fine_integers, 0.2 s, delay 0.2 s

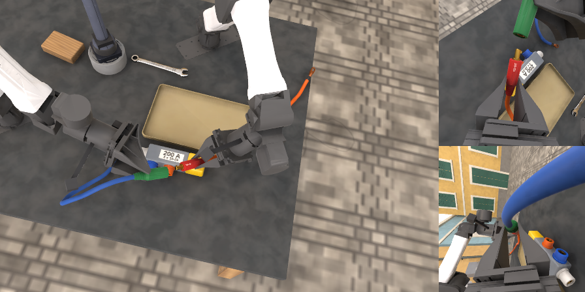R 416 -69 145, 76 62 -19, 10 -39 -91, 23. L 433 54 106, -20 -56 -80, -98 12 16, 21. Camera 680 -115 867, -31 28 -91, 49 86 10
41610,-6873,14492,-17902,4685,-9072,2347,43342,5384,10600,17361,-18690,3891,2064

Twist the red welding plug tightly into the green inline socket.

41612,-6873,14494,-17900,4684,-9073,1345,43341,5384,10601,17361,-18690,3892,1064
